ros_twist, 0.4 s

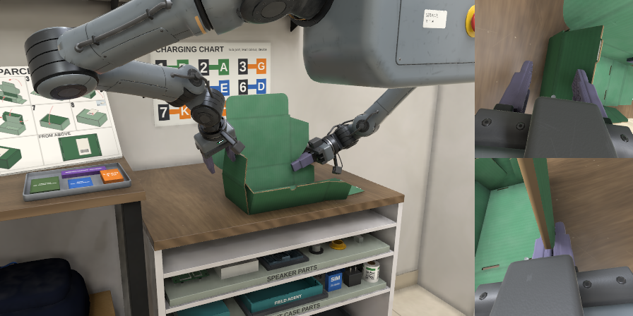R 518 -187 66, 14 91 -38, 99 -15 0, 6. L 458 107 135, 48 -39 -79, -8 -91 40, 55. Base. Camera -471 575 414, 84 -47 -25, -49 -87 -1

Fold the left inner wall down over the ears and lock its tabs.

right_twist: {linear: {x: -0.001, y: 0.001, z: 0.000}, angular: {x: 0.00, y: 0.00, z: 0.00}}
right_gripper: {position: 0.000}
left_twist: {linear: {x: 0.007, y: -0.047, z: -0.006}, angular: {x: 0.40, y: -0.08, z: 0.00}}
left_gripper: {position: 0.075}
cmd_vel: {linear: {x: 0.000, y: 0.000}, angular: {z: 0.000}}
